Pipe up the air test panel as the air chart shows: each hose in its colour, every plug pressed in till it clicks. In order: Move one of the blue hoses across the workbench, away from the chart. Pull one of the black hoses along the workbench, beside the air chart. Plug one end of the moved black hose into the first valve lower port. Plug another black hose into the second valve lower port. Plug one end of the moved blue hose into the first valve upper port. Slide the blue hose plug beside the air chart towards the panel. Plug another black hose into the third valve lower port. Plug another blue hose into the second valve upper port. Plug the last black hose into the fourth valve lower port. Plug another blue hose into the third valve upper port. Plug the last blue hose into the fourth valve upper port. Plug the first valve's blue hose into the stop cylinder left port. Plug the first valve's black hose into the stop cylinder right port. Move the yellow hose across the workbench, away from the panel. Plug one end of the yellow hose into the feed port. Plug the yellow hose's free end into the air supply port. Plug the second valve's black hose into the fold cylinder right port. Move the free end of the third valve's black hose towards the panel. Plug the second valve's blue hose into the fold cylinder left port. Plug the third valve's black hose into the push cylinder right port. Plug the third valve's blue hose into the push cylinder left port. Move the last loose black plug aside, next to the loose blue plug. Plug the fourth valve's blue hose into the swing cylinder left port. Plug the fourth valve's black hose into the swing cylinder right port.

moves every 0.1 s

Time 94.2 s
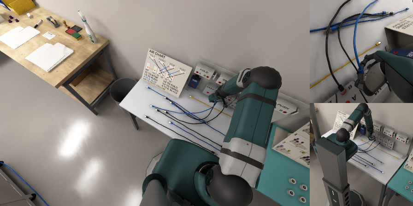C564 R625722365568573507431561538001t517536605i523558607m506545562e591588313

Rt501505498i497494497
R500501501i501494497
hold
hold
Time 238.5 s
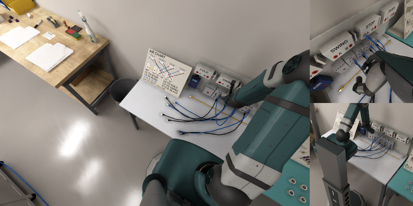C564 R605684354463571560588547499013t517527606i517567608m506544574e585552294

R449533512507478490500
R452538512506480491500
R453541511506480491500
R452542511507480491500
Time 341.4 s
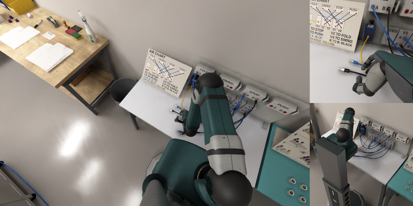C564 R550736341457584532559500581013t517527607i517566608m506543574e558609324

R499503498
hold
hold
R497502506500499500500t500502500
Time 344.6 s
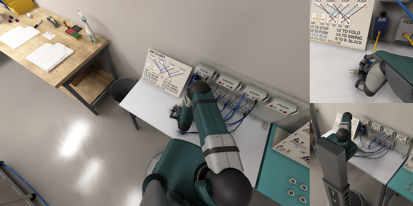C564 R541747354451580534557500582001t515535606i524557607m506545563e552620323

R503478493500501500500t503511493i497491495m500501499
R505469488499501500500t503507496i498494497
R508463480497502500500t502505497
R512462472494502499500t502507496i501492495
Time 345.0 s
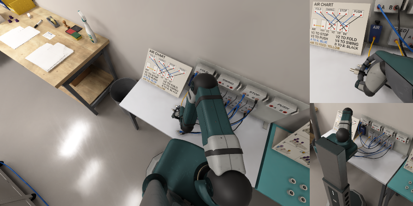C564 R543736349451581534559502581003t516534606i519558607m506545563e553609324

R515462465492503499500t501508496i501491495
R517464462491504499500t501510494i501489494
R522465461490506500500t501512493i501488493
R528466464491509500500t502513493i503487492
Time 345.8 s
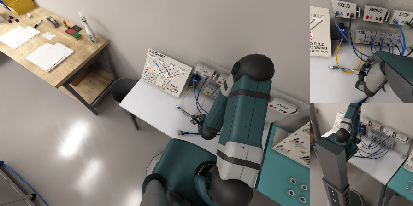C564 R572708323459586531582520554002t515534606i518558607m506545563e576575314

R561480487497524504500
R562479486497524504500
R561480483497524504500
R560481480498523504500
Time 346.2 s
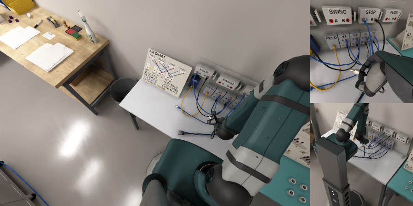C564 R594700319465585539593527526002t515534606i518558607m506545563e593563299

R557484476498523504500
R554487472498522504500t501512493i503486491
R554488468498523504500
R556487466498523505500
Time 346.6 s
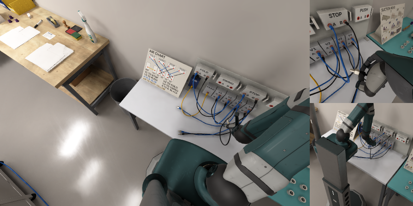C564 R618694307475584549594534490002t514535605i519558607m506545563e603554283

R556487464499523505500
R556487464499523505500
R556487468499521504500
R557486474499518504500t501511494
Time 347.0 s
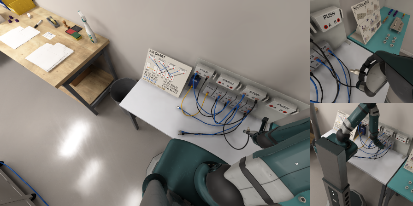C564 R638689296483583554585540465002t514535605i519558607m506545563e608548268

R557486486499514504500
R558486498500510504500
R558489509500508504500
R559493515500506504500
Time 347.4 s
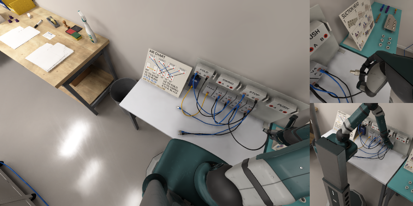C564 R665683297487582556574546451002t512535605i519558607m506545563e611549263

R558500517500505503500
R556507518500504503500
R550512518500503502500
R543514519500502501500
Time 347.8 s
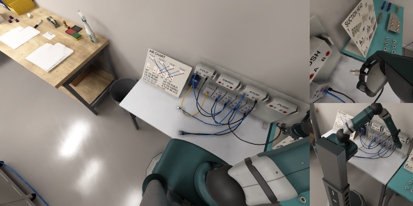C564 R686686304486581557569549447002t512535605i519558607m506545563e620560266

R533513521500500500500
R525510523500499500500
R519508523500498499500
R516507521500498499500
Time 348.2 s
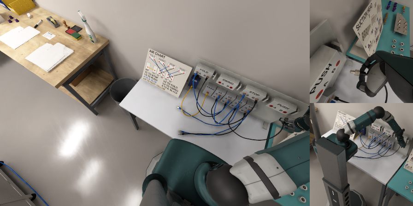C564 R697690314484581556570549449002t512535605i519558607m506545563e626571270

R511505516500498499500
R507503511
R503501506t502509496i502487492
Rt503505498i501492495
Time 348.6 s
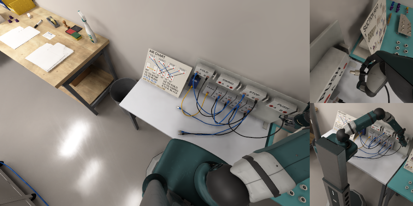C564 R699692318484581556571549450001t512535605i521557607m506545563e627576273

Rt504503499i500494497
Ri499495497
Ri501494496
hold
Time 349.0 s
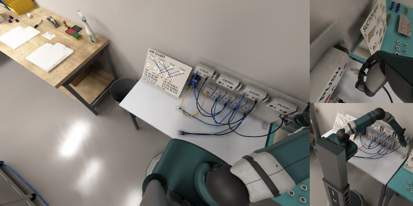C564 R699692318484581556571549450003t515534606i519558607m506545563e627575273

R500500500500501500500
R501500500500503502500
R502499501500505505500
R503499503499508507500
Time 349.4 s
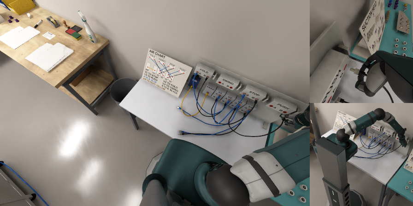C564 R700691319483580557566552446003t515534606i519558607m506545563e627576273

R503500504499509508500
R502500503499508507500t500505497i501493496
R501499502499506505500t501507496i502491495
R501499501499504503500t501505497i502493496
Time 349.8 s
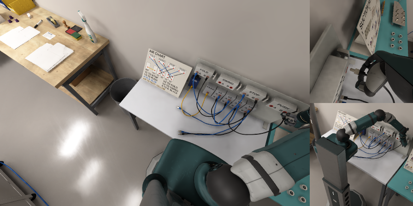C564 R701691320482580558555557439003t515534606i519558607m506545563e628580274

Rt501504498i501494497
R500500500500500500500
hold
hold
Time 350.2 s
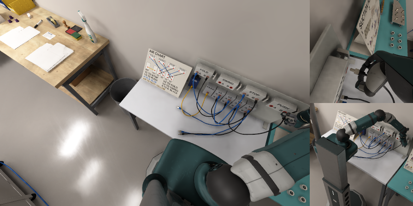C564 R701691320482579558554557438003t515534606i519558607m506545563e628580274

hold
R500500500500499500500
R501500501500497499500
R501500501500494497500
R501501502500493496500
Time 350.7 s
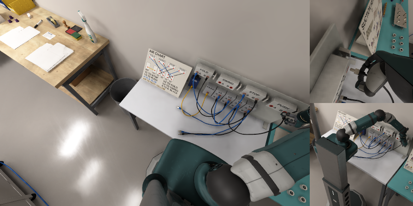C564 R701691320481580557559556442003t515534606i519558607m506545563e628580274

R501500502500493496500
R501500503
R502500504
R502501504500499500500
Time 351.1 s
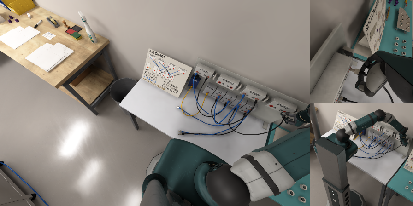C564 R702692322480580556563554445003t515534606i519558607m506545563e628580274

R503500504
R503499504
R503499505
R503500506t501506497i501492496
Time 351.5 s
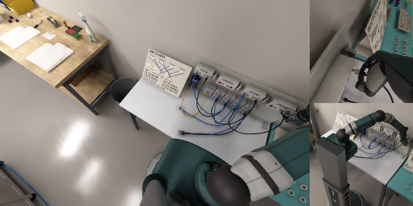C564 R703691324480580556564554445003t514534606i519558607m506545563e629582275

R504500506500499500500t502507496i502490495
Rt501509496i502489494
R500500500500500500500t502510495i503487493
Rt503511495i503486492
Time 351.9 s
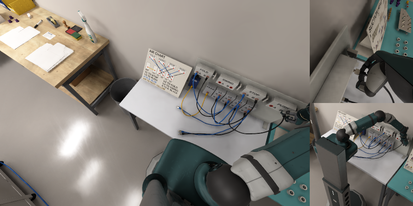C564 R703691324480581556564554445002t514535605i518558607m506545563e629583276

hold
Rt502511495
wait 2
R501499502
R501498504
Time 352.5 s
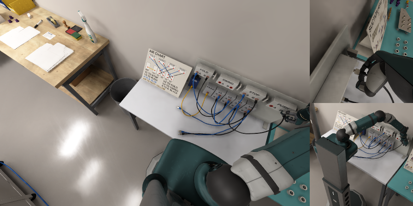C564 R703691324480581556563554445002t514535605i518558607m506545563e629583276

R502498505t501512494i503486490
R503497506
R503498507500499499500
R503498507t503510496i503486491
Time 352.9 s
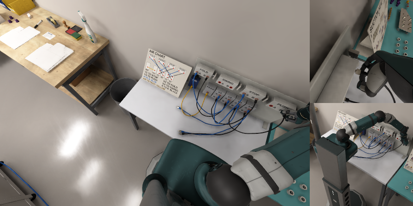C564 R703691325479580556564554445001t512536605i519558607m506545563e629583276

R504498507
R504498507
hold
hold
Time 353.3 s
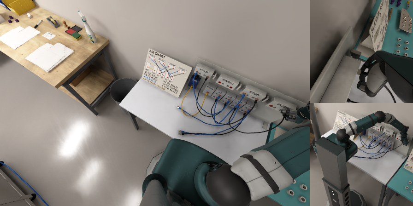C564 R704691326479580556564554445001t511536605i518558607m506545563e629584277

R502498504
hold
hold
R502498505
R503498505
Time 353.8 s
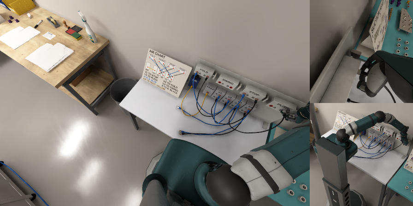C564 R704691326479580556564554445001t512536605i518558607m506545563e629584277

R503498506
R504498506500498499500
Rt503509496i503485490
hold
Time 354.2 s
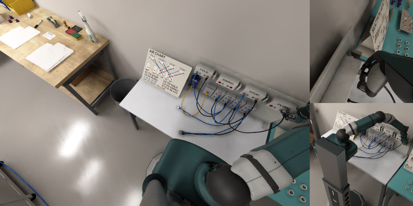C564 R704691327479580556564554446001t511536605i519558607m506545563e629585277

hold
R502498503500500500500
R501499500
R500499498
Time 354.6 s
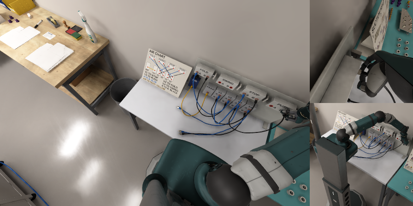C564 R704691326479580556564554445001t511536605i520558607m506545563e629584277

R499499497t502507498i501489493
Rt500502499i500496498
R499499498500500500500t499499500i500501500
Rt499497499i500503500
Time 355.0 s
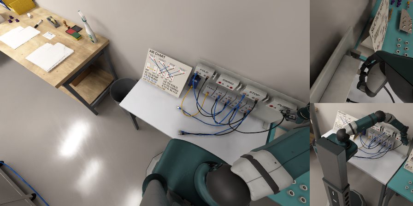C564 R704691325479581556564554445003t511535605i519560608m506545563e629583276

R500500498t499495499i500504499
Rt502493501i499507500m500499505
Rt505495501m500498507
Rt505497501m500498507
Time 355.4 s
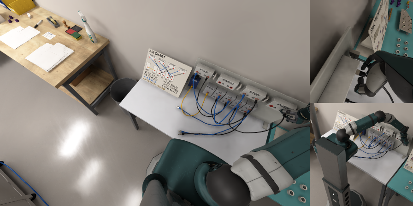C564 R704691325479581556564554445012t513528605i518566608m506544567e629583276

R499500500t504499501i499501500m500500506
R498498498i499500500m500500505
R496495494500501500500
R494489487
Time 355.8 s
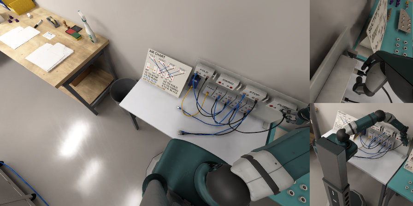C564 R702690323480581556564554445013t517527606i517567608m506543574e628582275

R491482482500502500500
R485476480500501499500
R478475483500499499500
R466481492500495497500
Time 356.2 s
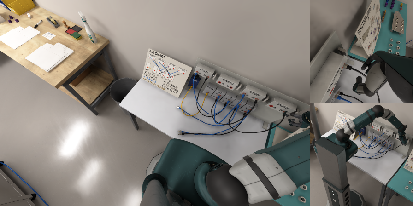C564 R695680316482581556565553445013t517527606i517567608m506543574e624568271

R455490502501490495500
R448498510501487494500
R445502514501485493500
R443503516501484493500
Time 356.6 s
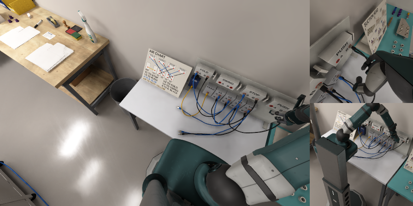C564 R673680319479582554579546460013t517527606i517567608m506543574e614556272

R440503517501482493500
R439503518501481492500
R438504518502481492500
R438506518502481492500
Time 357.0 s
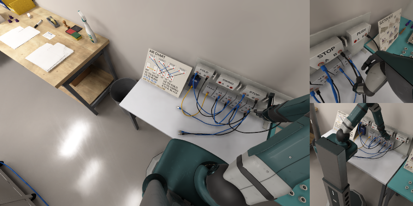C564 R648681326475584549592536484013t517527606i517567608m506543574e604550276

R439508518502481493500
R440511518502480493500
R440515518502480492500
R440518518503479492500
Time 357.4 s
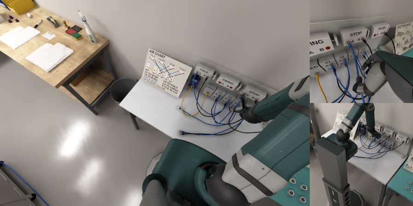C564 R624686332472586543596525513013t517527606i517567608m506543574e597550284

R440520518503479492500
R440522518503479493500
R440523518504479493500
R440524517504478493500
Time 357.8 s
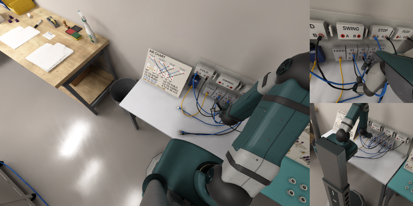C564 R600696338469587538589513543013t517527606i517567608m506543574e590558297

R442525517504479493500
R449527515504482495500
R457531512504485496500
R465537510503488498500
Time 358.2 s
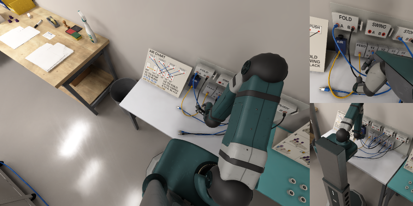C564 R580707343467588534576503564013t517527606i517567608m506543574e581572311

R470543509502491499500
R473545508501492499500
R474545507501492499500
R475543506501493499500
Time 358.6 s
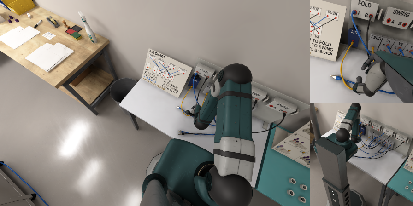C564 R569726347465588531568501573013t517527606i517567608m506543574e574592320

R478539505501494499500
R484529504501495499500
R489518503501497500500
R495509501
